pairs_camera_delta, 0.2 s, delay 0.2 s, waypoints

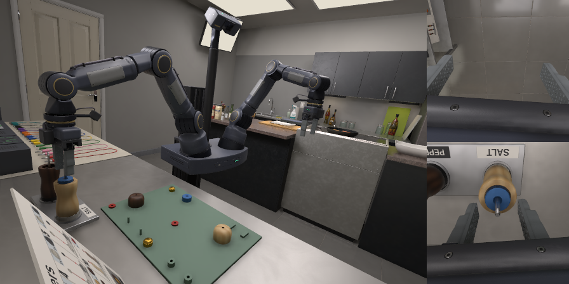R -416 72 587, -11 96 25, 83 22 -50, 49. L 442 -44 984, -11 96 25, 70 -10 70, 110. Base. Camera 1291, 11 -96 -25

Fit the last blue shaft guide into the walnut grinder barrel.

R: position x=+34 y=-38 z=+1 rotation rx=-0.2 ry=+0.7 rz=+0.2 grip=+3 | L: position x=+0 y=+0 z=+0 rotation rx=-0.1 ry=+0.0 rz=+0.0 | base forward=+0 left=+0 turn_left=+0.1
